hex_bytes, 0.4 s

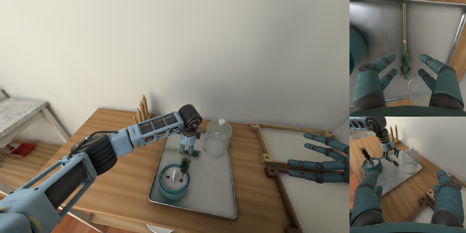R 361 340 227, -56 49 67, 75 -4 66, 112, tips 19 -66 131, 19 66 131, -19 66 131, -19 -66 131. L 58 539 400, 3 99 17, 18 -17 97, 47, tips 19 31 131, 19 -31 131, -19 -32 131, -19 31 131. Base. Camera 605, 0 66 75, 100 0 0

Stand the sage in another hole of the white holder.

8008008008008008000008008008008008008008008008008008008008097E08AD80080080095A800800800800800800800800800800800800800800800
